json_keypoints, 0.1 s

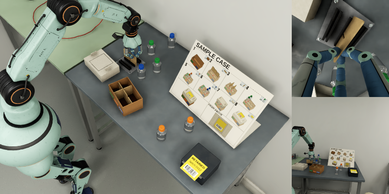R 561 22 74, 1 0 -100, 99 13 1, 0, tips 0 -8 146, 5 5 145, -5 5 145. Base. Camera -41 -926 1217, 35 48 -80, 80 -60 -1
{"arm": {"points": [559.6, 21.7, 194.1, 550.7, 20.2, 74.0, 570.6, 22.9, 74.2], "thumb": [0.0, -7.8, 145.9], "index": [4.8, 4.8, 144.9], "middle": [-5.2, 4.6, 145.4]}, "base": [0.0, 0.0, 0.000]}

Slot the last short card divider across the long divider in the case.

{"arm": {"points": [557.6, 20.8, 213.0, 529.3, 17.1, 92.8, 587.9, 24.1, 93.3], "thumb": [0.0, 21.3, 124.8], "index": [-27.0, -15.2, 113.0], "middle": [25.6, -16.2, 113.7]}, "base": [-0.1, 0.0, 0.000]}
